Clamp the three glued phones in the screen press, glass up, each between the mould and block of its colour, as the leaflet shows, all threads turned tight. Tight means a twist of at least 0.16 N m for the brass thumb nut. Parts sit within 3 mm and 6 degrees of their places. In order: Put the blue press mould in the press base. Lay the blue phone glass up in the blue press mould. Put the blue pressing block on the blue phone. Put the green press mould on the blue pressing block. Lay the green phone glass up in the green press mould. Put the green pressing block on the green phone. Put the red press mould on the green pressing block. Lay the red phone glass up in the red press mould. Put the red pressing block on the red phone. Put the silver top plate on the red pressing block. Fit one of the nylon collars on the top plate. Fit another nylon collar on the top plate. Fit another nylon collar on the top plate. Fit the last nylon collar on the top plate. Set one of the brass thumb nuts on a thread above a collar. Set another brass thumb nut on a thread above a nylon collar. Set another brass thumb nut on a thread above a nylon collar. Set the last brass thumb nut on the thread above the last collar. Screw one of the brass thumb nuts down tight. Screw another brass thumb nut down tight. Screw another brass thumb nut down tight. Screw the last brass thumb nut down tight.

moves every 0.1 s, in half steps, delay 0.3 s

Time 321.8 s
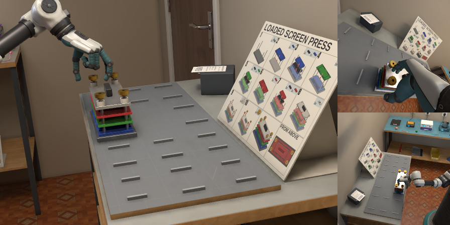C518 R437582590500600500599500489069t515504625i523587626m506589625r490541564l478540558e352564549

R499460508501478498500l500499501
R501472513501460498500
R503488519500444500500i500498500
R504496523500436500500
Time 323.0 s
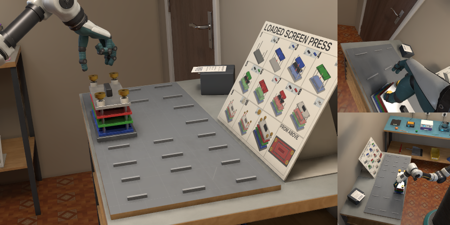C518 R440575599500600500568500573070t515504625i524589625m506589625r490540566l479539559e363561543

R504500521502438501500
R501514518500446500500
R500528515500458500500
R499532508500478500500
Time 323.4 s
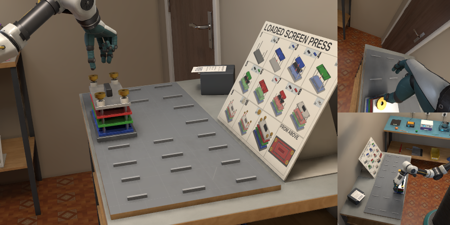C518 R442575604500600500527500596070t515504625i524589625m506589625r490540566l479539559e373555542

R497526503
R496514499
hold
hold
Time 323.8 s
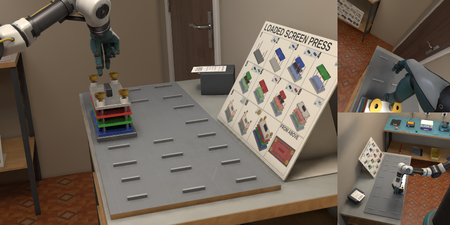C518 R443582607500600499502501600070t515504625i524589625m506589625r490540566l479539559e378548544

hold
R497498501
hold
hold
hold
